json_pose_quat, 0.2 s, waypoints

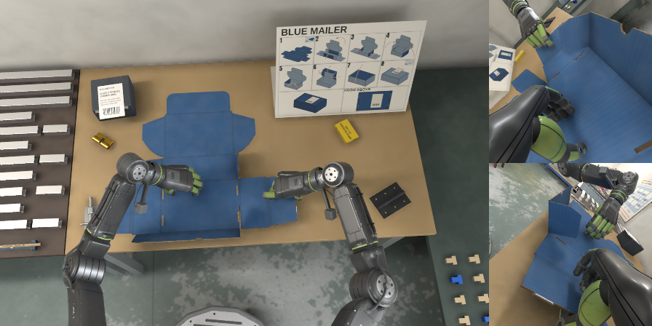R 545 -159 20, -1 18 -98, -10 98 18, 29, tips 16 17 107, 16 77 107, 6 43 74, -10 40 66, -21 39 60. L 543 129 18, 2 0 -100, -13 99 0, 48, tips 15 -15 125, 21 -78 126, 4 -78 125, -12 -79 122, -27 -81 109. Base. Camera 176 -85 1290, 35 3 -94, 8 -100 0
{"right": {"position": [0.545, -0.159, 0.020], "rotation": [0.003, 0.049, -0.995, -0.091], "gripper": 0.029, "thumb": [0.016, 0.017, 0.107], "index": [0.016, 0.077, 0.107], "middle": [0.006, 0.043, 0.074], "ring": [-0.010, 0.040, 0.066], "little": [-0.021, 0.039, 0.060]}, "left": {"position": [0.543, 0.129, 0.018], "rotation": [0.008, -0.064, 0.998, 0.000], "gripper": 0.048, "thumb": [0.015, -0.015, 0.125], "index": [0.021, -0.078, 0.126], "middle": [0.004, -0.078, 0.125], "ring": [-0.012, -0.079, 0.122], "little": [-0.027, -0.081, 0.109]}, "base": [0.000, 0.000, 0.000]}

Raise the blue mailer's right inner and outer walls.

{"right": {"position": [0.545, -0.152, 0.038], "rotation": [0.005, 0.052, -0.995, -0.088], "gripper": 0.028, "index": [0.016, 0.078, 0.107], "middle": [0.007, 0.043, 0.075]}, "left": {"position": [0.540, 0.130, -0.001], "rotation": [0.000, -0.066, 0.998, 0.000], "thumb": [0.015, -0.018, 0.125], "index": [0.021, -0.084, 0.126], "ring": [-0.012, -0.080, 0.122]}, "base": [0.000, 0.000, 0.001]}
